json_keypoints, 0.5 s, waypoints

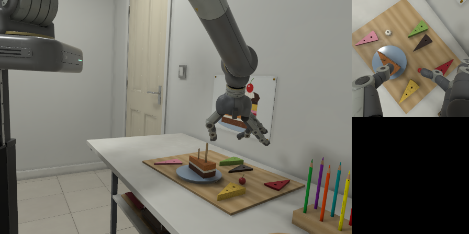R 670 124 174, 10 44 -89, 98 -19 2, 67, tips 0 -55 176, 30 122 159, 0 35 163, -30 120 161. Base. Camera 403 -747 365, 8 99 -15, 100 -8 6
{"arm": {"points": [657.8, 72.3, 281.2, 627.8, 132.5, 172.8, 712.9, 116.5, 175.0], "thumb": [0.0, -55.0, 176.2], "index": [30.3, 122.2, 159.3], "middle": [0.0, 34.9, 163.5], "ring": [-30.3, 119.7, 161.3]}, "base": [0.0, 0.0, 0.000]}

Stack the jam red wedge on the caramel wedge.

{"arm": {"points": [717.6, 71.9, 258.5, 716.3, 126.5, 146.7, 772.1, 92.4, 148.6], "thumb": [0.0, -35.5, 162.9], "index": [30.3, 124.6, 157.0], "middle": [0.0, 31.4, 159.3], "ring": [-30.3, 124.0, 157.2]}, "base": [-0.1, 0.0, 0.000]}
